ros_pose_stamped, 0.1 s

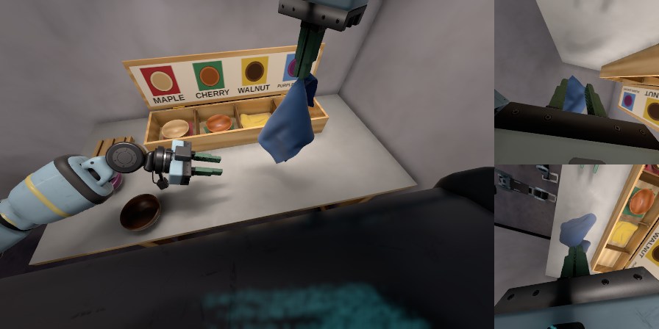R 436 -177 399, 0 0 -100, 87 49 -1, 2. L 423 17 162, -1 -91 -41, 100 -1 -1, 33. Base. Head -12 55. Camera 147 -14 550, 56 -11 -82, -20 -98 0
right_pose: {position: {x: 0.4361, y: -0.1767, z: 0.3991}, orientation: {x: -0.507, y: -0.862, z: 0.002, w: 0.001}}
right_gripper: {position: 0.0019}
left_pose: {position: {x: 0.4227, y: 0.0173, z: 0.1620}, orientation: {x: 0.596, y: 0.593, z: -0.387, w: 0.378}}
left_gripper: {position: 0.0331}
base: {forward: 0.0000, left: 0.0000, turn_left: 0.000}
head: {pan: -0.201, tilt: 0.967}

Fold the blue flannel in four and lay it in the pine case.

right_pose: {position: {x: 0.4361, y: -0.1767, z: 0.4011}, orientation: {x: -0.449, y: -0.894, z: 0.002, w: 0.001}}
right_gripper: {position: 0.0000}
left_pose: {position: {x: 0.4216, y: 0.0056, z: 0.1621}, orientation: {x: 0.588, y: 0.584, z: -0.400, w: 0.391}}
left_gripper: {position: 0.0316}
base: {forward: 0.0001, left: 0.0000, turn_left: 0.000}
